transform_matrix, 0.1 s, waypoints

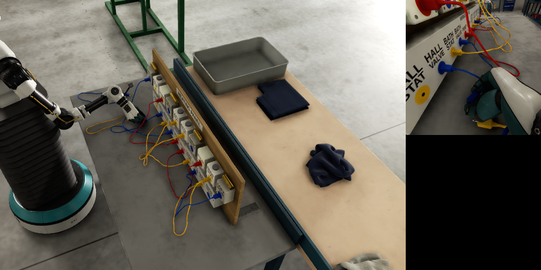R 525 -462 24, 59 -25 -77, -38 -92 1, 16, tips 15 25 124, 15 69 125, 7 44 74, -10 41 66, -21 39 59. Base. Camera -304 -1784 1506, 49 49 -72, 74 -67 4
matrix: 0.711 -0.382 0.591 0.525 -0.290 -0.924 -0.248 -0.462 0.641 0.005 -0.768 0.024; gripper: 0.016; thumb: 0.015 0.025 0.124; index: 0.015 0.069 0.125; middle: 0.007 0.044 0.074; ring: -0.010 0.041 0.066; little: -0.021 0.039 0.059
base: 0.000 0.000 0.000

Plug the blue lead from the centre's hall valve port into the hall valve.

matrix: 0.711 -0.381 0.590 0.517 -0.289 -0.924 -0.249 -0.458 0.641 0.006 -0.768 0.039; gripper: 0.000; thumb: 0.016 0.040 0.121; index: 0.017 0.054 0.122; middle: 0.007 0.044 0.071; ring: -0.010 0.041 0.063; little: -0.021 0.040 0.057
